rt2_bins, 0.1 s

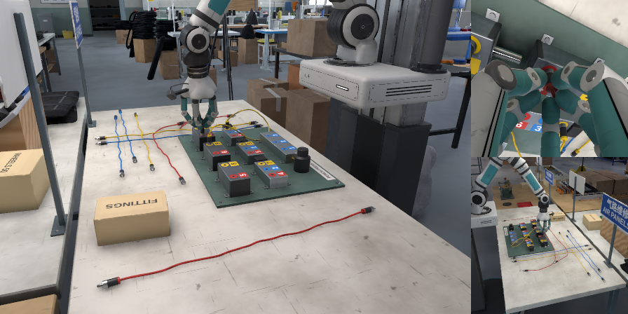R 491 -106 97, -7 -12 -99, -48 -87 14, 15, tips 0 -17 146, 16 -5 146, 7 13 146, -8 13 146, -16 -5 146. Base. Camera 755 945 437, -31 -87 -39, -94 34 0

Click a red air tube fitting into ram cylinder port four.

0 128 128 128 128 128 128 187 128 125 128 130 127 128 131 132 127 125 132 128 126 127 128 128 128 128
